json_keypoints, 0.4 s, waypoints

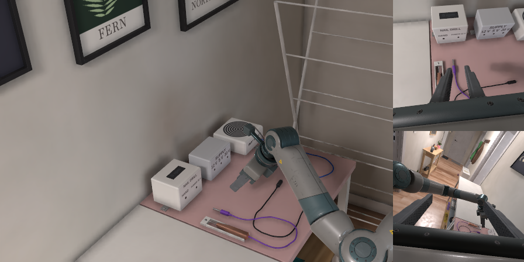R 353 125 1300, -8 95 -29, 93 18 31, 128. L 690 510 938, 59 0 -81, 16 -98 12, 31. Camera -134 1446 1890, 62 -59 -52, -71 -70 -6
{"right": {"points": [362.7, 11.1, 1335.4, 283.6, 112.2, 1277.1, 421.7, 138.6, 1323.4]}, "left": {"points": [618.8, 509.9, 1034.7, 693.8, 485.4, 940.7, 685.4, 535.2, 934.9]}}

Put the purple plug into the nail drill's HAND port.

{"right": {"points": [362.5, 11.3, 1335.1, 283.4, 112.4, 1276.9, 421.4, 138.8, 1323.4]}, "left": {"points": [663.8, 512.3, 955.0, 724.4, 499.0, 849.2, 714.0, 548.7, 849.1]}}
